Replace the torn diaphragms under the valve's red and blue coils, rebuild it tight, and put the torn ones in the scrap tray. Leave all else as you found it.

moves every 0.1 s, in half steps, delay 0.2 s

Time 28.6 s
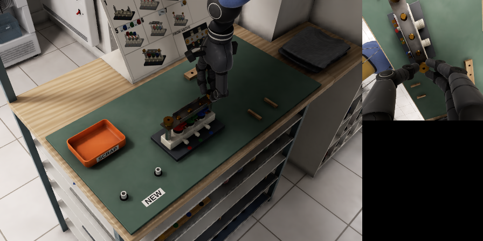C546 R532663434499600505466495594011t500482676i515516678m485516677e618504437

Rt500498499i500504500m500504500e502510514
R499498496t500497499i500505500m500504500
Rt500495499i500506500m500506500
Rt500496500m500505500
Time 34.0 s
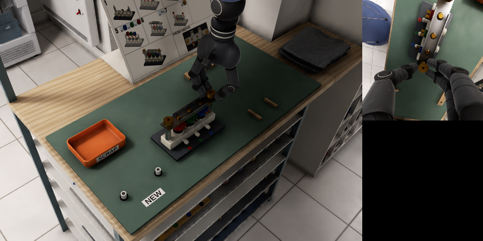C546 R532663434496600502415496552018t500478677i515520678m485517679e630547475

R500500497500456500500t500512496i500491497m500493496e506496500
R500498497500432500500m500492496
R500496497500414500500t500512495i500491497m500491497e509488497
R499496499500406500500t500514494i500489496m500489496
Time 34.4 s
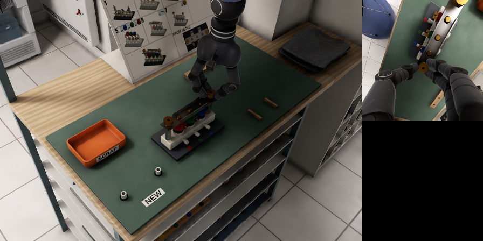C546 R532664434496600501406496533013t500480676i515518678m485515677e631546475

R500496500500404500500t500516493i500488495m500488495e504488496
R499496499500406500500t500517493i500487495m500487495
R499496499500406500500e500484492
R499496499500404500500
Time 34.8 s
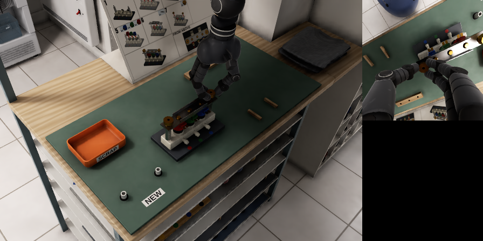C546 R532664435496600499403496475012t500481676i515517677m485515677e632543474

R499496499500404500500e493480487
R499496499500402500500
R497496497500402500500e488478484
R497496497500400500500
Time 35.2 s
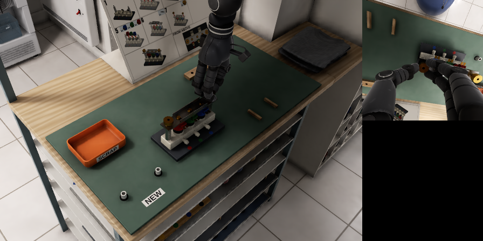C546 R532664435498600496442496419012t500481676i515516677m485515677e631539472

R497496497500400500500e484474477
R497496497500400500500
R499496496500402500500e481472474
R499496496500400500500
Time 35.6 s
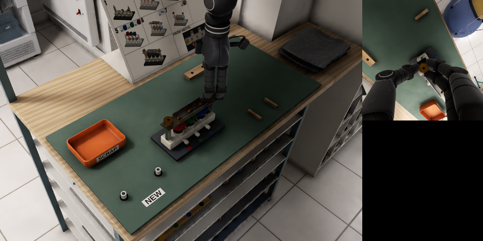C546 R531663435501600495520495402012t500481676i515517677m485515677e628533467

R499496496500398500500e480468470
R499496496501396501500
R499496496501396501500e481468465
R499496496500396500500
